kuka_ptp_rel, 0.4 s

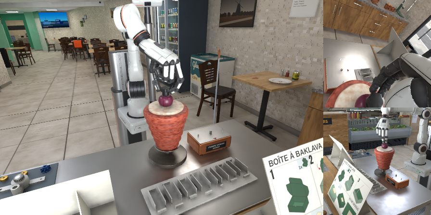R joints 21 -4 94 7 89 -92, 537 -48 334, -1 0 -100, 76 65 -1, 35, tips 21 36 177, 34 92 178, 9 94 178, -14 57 94, -30 55 84. Torso joints 468. Camera 1181 -394 571, -82 41 -40, 46 88 -4

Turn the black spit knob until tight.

PTP_REL {A1 -6.04, A2 -7.94, A3 7.52, A4 -9.06, A5 -17.90, A6 40.70}
GRIP(18.2)
SET_thumb({thumb_x 1.2, thumb_y 12.9, thumb_z -3.8})
SET_index({index_x -1.6, index_y -7.6, index_z -3.0})
SET_middle({middle_x -1.0, middle_y -6.9, middle_z -2.8})
SET_ring({ring_x 0.1, ring_y -0.2, ring_z -5.7})
SET_little({little_x 1.3, little_y 2.0, little_z -6.3})
